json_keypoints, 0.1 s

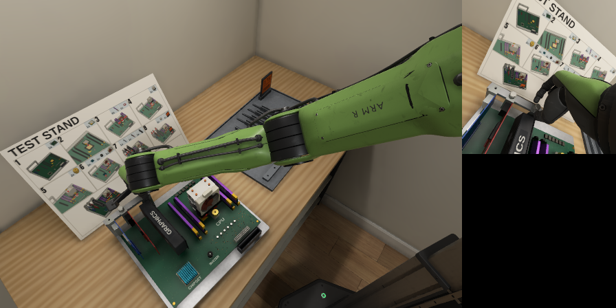R 466 -551 112, 0 0 -100, 28 -96 0, 8, tips 9 30 124, 22 61 125, 7 45 70, -10 41 62. Base. Camera 390 -117 730, -25 -57 -78, -91 41 0
{"arm": {"points": [465.8, -551.8, 231.8, 461.7, -538.0, 111.9, 469.4, -564.9, 111.8], "thumb": [9.1, 29.8, 124.1], "index": [22.0, 60.6, 125.3], "middle": [6.7, 45.0, 70.1], "ring": [-9.9, 41.1, 62.1]}, "base": [0.0, 0.0, 0.000]}

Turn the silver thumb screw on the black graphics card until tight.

{"arm": {"points": [465.8, -552.4, 231.8, 462.9, -542.2, 111.8, 468.4, -561.4, 111.7], "thumb": [4.1, 36.8, 124.2], "index": [28.0, 53.6, 125.3], "middle": [6.7, 44.9, 69.2], "ring": [-9.9, 41.1, 62.2]}}
